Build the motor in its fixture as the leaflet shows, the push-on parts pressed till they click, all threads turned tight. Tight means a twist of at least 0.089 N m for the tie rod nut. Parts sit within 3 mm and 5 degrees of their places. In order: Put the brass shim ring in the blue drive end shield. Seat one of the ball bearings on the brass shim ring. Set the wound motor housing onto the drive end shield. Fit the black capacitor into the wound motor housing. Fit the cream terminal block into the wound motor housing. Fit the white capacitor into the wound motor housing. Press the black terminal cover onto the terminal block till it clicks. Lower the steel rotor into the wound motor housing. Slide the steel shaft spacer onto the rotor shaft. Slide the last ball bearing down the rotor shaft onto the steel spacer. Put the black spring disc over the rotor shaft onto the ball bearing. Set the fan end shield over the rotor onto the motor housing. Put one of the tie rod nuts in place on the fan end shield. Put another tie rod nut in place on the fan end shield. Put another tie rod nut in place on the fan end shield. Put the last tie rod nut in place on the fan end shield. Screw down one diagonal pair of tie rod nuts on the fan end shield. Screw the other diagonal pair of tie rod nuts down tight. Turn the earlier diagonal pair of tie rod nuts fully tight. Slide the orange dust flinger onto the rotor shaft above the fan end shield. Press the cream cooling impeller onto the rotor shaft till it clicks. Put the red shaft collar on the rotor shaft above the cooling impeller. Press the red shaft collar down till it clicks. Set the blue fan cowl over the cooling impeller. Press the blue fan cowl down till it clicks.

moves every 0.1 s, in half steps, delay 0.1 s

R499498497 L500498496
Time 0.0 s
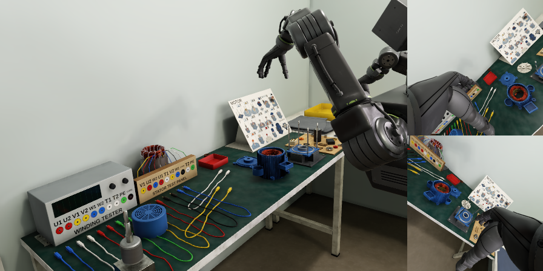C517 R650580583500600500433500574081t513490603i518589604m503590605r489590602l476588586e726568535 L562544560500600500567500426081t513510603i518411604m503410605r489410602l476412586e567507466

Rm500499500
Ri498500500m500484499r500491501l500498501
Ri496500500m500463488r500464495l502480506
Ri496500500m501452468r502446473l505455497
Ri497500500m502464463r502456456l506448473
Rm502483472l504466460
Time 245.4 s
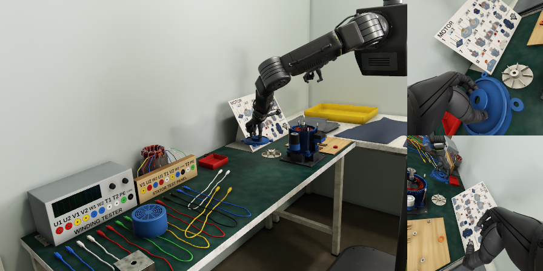C517 R641578703500600499400500504027t513512591i513566592m505536562r492534555l483533550e733523678 L554623628500600500534500406041t513488605i521434605m505434605r492467549l482467544e558538543

L584404501501550498500
L590404502500550500500
L594406504500548500500i498514498r500499499l500499499
L596410504500548500500e493422523
L598416505500550500500e499426535
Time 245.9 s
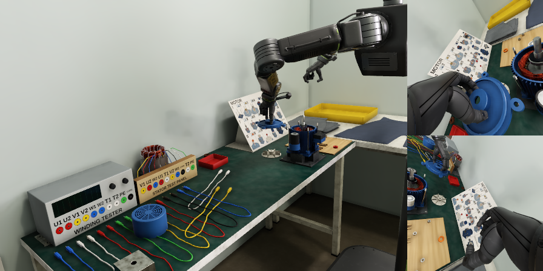C517 R641578703500600499400500504027t513512591i513566592m505536562r492534555l483533550e733523678 L571603629500600501499501400041t513488605i521434605m505434605r492466548l482466543e554523542

L598426505500550500500e501426543
Re497506501 L593438505501550498500r499499500e508434548
L589452505501550498500e511442550
L582466505500550500500e517454557
L578480505500550500500
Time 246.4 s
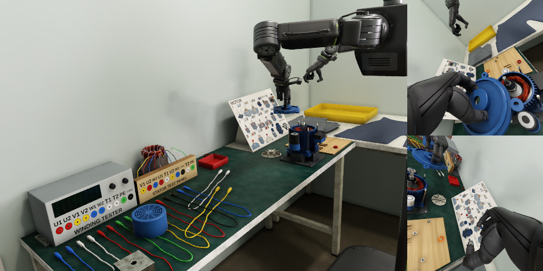C517 R641578703500600499400500504027t513512591i513566592m505536562r492534555l483533550e733523678 L590589631500600501464501407041t513488605i520434605m505434605r491464547l482465542e554509550

L572496504500548500500
L566510501498548499500
L558526499499546497500
L546540498499542497500
L532540498501530498500
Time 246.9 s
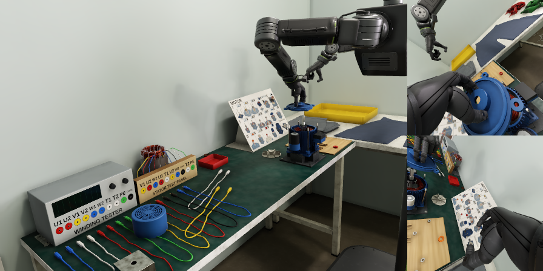C517 R641578704500600499400500504027t513512591i513566592m505536562r492534555l483533550e733523678 L605589632500600500434500425041t513488605i520434605m505434605r491464547l481465542e557508560

hold
L508510497502508501500
L502500496
hold
hold
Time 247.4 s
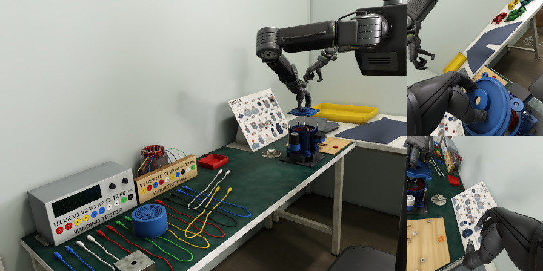C517 R641578704500600499400500504027t513512591i513566592m505536562r492534555l483533550e733523678 L609595632500600500424500435041t513488605i520434605m505434605r491464547l481465542e558515562

hold
hold
L499504497500498500500
L497510496498498499500
L498518495
L498524495
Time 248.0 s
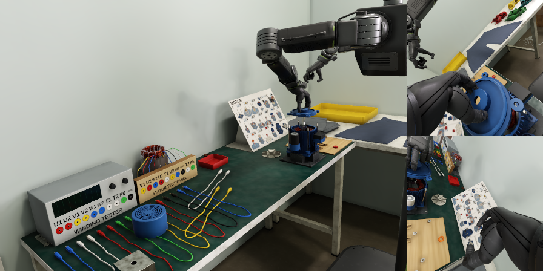C517 R641578703500600499400500504027t513512591i513566592m505536562r492534555l483533550e733523678 L608596632500600500424500435041t513488605i520434605m505434605r491464547l481465542e558515562

L500536496
L500544496e508530511
L502544496e508528511
L501536498e508524511
L501530498
